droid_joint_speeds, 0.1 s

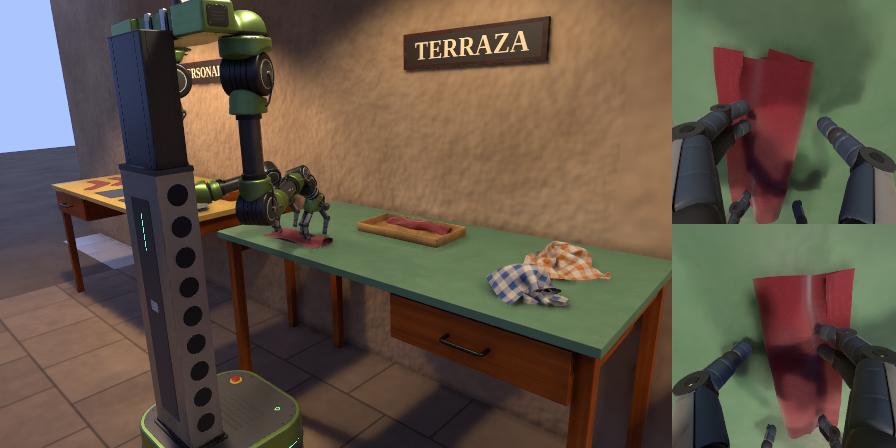R joints -29 -7 109 -20 -67 -149, 443 -58 834, 0 0 -100, -100 0 0, 72, tips 0 -45 145, 12 44 147, -12 44 147. L joints -23 -11 113 -19 -66 -150, 436 108 835, 0 1 -100, 100 8 0, 73, tips 0 46 145, 12 -45 146, -12 -44 146. Torso joints 660. Base. Camera -742 -1417 1355, 67 70 -26, 72 -70 -4

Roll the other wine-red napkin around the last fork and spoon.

[0.01, 0.00, -0.09, -0.01, 0.09, 0.03, 0.43, 0.000, 0.000, 0.000, 0.000, 0.000, 0.000, 0.000, 0.000, 0.000, 0.01, 0.00, -0.09, -0.01, 0.08, 0.03, 0.42, 0.000, 0.000, 0.000, 0.000, 0.000, 0.000, 0.000, 0.000, 0.000, 0.000, 0.000, 0.000, 0.00]
